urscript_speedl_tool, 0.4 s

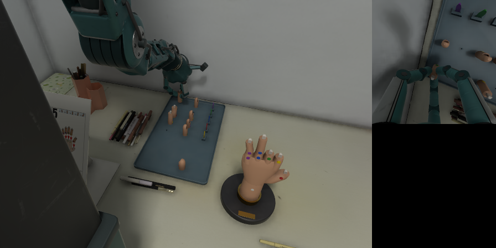R -8 498 724, 9 97 24, -47 25 -85, 11, tips 0 -14 151, 11 7 152, -13 7 152. Base. Camera 553, 2 67 74, 100 -3 0

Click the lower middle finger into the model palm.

speedl(in_tool([0.069, 0.027, -0.132, -0.03, 0.02, 0.29]), a=5)
rq_move(236)
set_thumb([0.000, 0.000, 0.000])
set_index([0.000, 0.000, 0.000])
set_middle([0.000, 0.000, 0.000])
set_base([0.000, 0.000, 0.000])
